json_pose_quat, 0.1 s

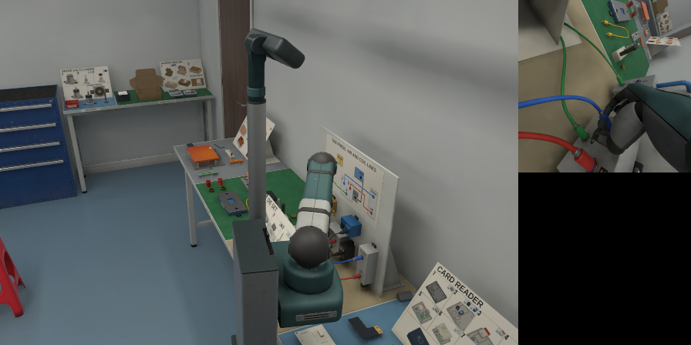R 298 605 947, 38 -12 -92, -21 96 -21, 1, tips 19 35 105, 19 58 108, 7 46 62. Base. Camera -225 -975 2063, 13 89 -44, 99 -15 0
{"arm": {"position": [0.298, 0.605, 0.947], "rotation": [0.186, -0.122, 0.971, -0.086], "gripper": 0.001, "thumb": [0.019, 0.035, 0.105], "index": [0.019, 0.058, 0.108], "middle": [0.007, 0.046, 0.062]}, "base": [0.000, 0.000, 0.000]}

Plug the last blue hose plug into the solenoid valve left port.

{"arm": {"position": [0.301, 0.606, 0.947], "rotation": [0.185, -0.121, 0.971, -0.086], "gripper": 0.000, "thumb": [0.020, 0.056, 0.093], "index": [0.023, 0.038, 0.094], "middle": [0.006, 0.045, 0.062]}, "base": [0.000, 0.000, -0.001]}
